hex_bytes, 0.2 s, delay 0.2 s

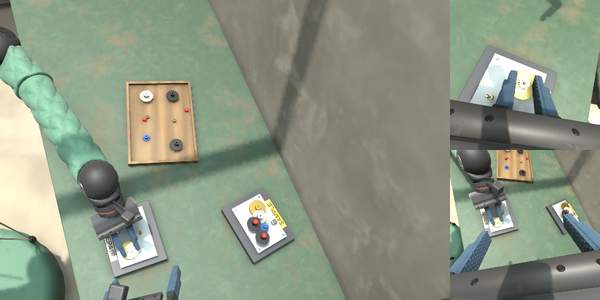R -25 821 121, 14 67 73, 90 -39 18, 110. L -79 1086 239, 35 74 -58, -85 0 -52, 24. Camera 1143, 13 89 43, 99 -15 0

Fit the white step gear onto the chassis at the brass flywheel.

8008008008008008000008827AA69583F7FE7CCB49
